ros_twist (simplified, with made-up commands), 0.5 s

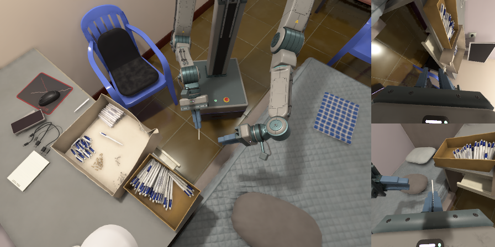R 655 -272 124, 81 11 -58, -10 -95 -31, 2. L 733 -179 124, -4 -82 -56, -7 -56 83, 26. Camera 960 -342 850, -40 2 -92, 8 100 -1

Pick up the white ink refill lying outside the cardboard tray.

right_twist: {linear: {x: 0.022, y: 0.119, z: 0.010}, angular: {x: 0.05, y: -0.04, z: 0.13}}
right_gripper: {position: 0.000}
left_twist: {linear: {x: 0.000, y: 0.001, z: 0.000}, angular: {x: 0.00, y: 0.00, z: 0.00}}
left_gripper: {position: 0.026}
